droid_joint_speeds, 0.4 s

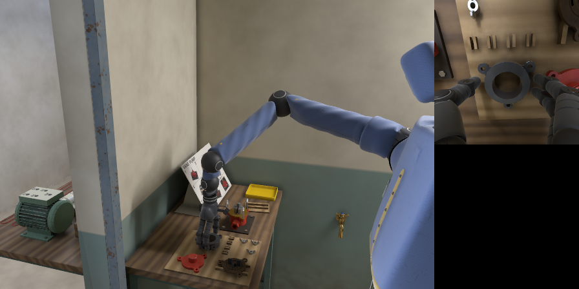R joints 102 28 -124 96 -61 7 68, 796 -166 40, 0 -1 -100, 2 100 -1, 106, tips 0 -65 177, 15 63 178, -15 64 178. Torso joints 735. Base. Camera 295 1044 882, 35 -89 -30, -93 -37 1

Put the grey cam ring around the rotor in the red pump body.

[-0.02, 0.00, 0.00, -0.02, 0.01, -0.01, -0.01, 0.30, 0.000, 0.000, 0.000, 0.000, 0.000, 0.000, 0.000, 0.000, 0.000, 0.000, 0.000, 0.000, 0.000]
